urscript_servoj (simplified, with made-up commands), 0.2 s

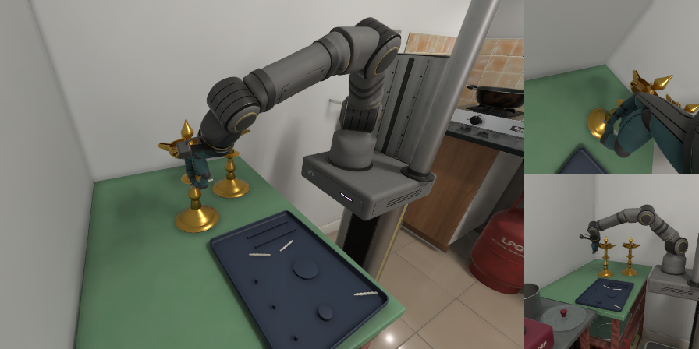R joints -42 44 -38 76 -12 65 100, 571 45 199, 9 2 -100, 17 -99 -1, 0, tips 15 32 90, 16 45 91, 6 37 54. Torso joints 576. Base. Camera 664 483 467, -44 -76 -48, -88 48 4
servoj([-0.7280, 0.7683, -0.6691, 1.3250, -0.2172, 1.1302, 1.7444])
rq_move(255)
set_thumb([0.015, 0.032, 0.090])
set_index([0.016, 0.045, 0.091])
set_middle([0.006, 0.037, 0.054])
set_torso([0.576])
set_base([0.000, 0.000, 0.0000])

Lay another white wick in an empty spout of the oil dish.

servoj([-0.7245, 0.6237, -0.6811, 1.4479, -0.2834, 0.9339, 1.5976])
set_thumb([0.015, 0.034, 0.089])
set_index([0.016, 0.042, 0.090])
set_middle([0.005, 0.037, 0.055])
